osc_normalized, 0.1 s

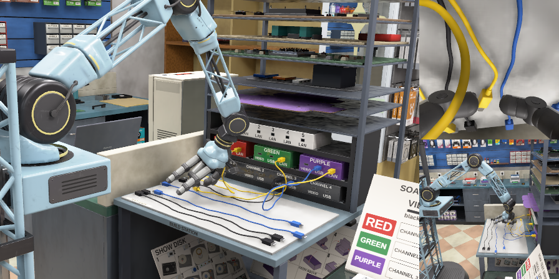R 737 155 35, -8 44 -90, -99 4 11, 22, tips 0 -24 157, 30 125 157, 0 21 160, -30 125 157. Base. Camera -443 -998 579, 71 67 -23, 69 -72 3

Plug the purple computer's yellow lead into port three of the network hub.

[-0.007, -0.005, -0.014, 0.001, 0.000, -0.014, 0.71, 0.000, 0.000, 0.000, 0.000, 0.000, 0.000, 0.000, 0.000, 0.000, 0.000, 0.000, 0.000, 0.000, 0.000, 0.000]
